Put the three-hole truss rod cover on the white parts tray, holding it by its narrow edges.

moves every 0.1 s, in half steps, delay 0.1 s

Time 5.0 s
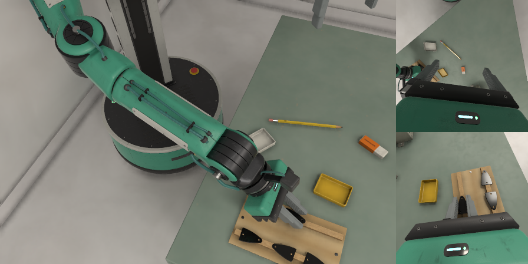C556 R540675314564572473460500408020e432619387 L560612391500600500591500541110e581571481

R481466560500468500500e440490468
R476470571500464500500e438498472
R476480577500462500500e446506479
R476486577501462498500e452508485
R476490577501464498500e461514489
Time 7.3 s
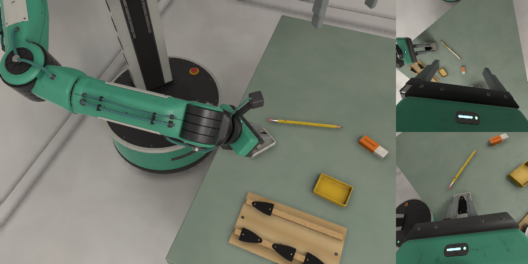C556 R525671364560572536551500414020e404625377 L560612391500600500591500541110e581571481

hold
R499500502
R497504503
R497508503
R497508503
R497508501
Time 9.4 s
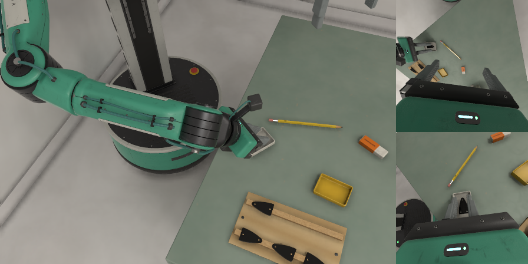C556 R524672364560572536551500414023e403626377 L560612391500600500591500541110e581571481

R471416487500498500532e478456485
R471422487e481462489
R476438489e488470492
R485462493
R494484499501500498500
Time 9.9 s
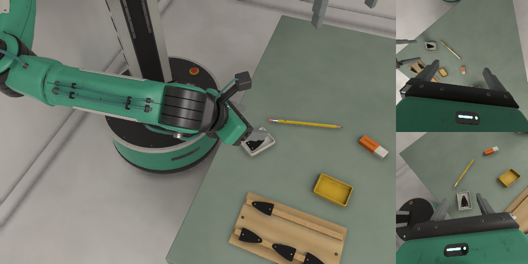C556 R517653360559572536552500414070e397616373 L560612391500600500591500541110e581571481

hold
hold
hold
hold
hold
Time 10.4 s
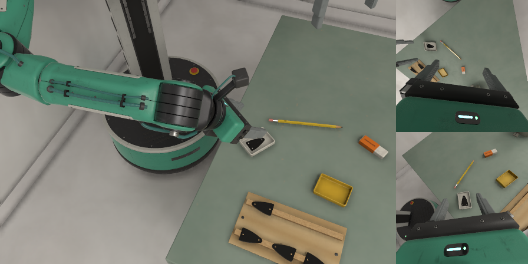C556 R517651360560572536552500414070e396615373 L560612391500600500591500541110e581571481

hold
hold
hold
hold
hold
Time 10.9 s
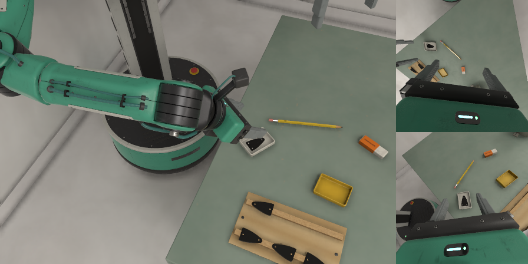C556 R517651360560572536552500414070e396615373 L560612391500600500591500541110e581571481

done
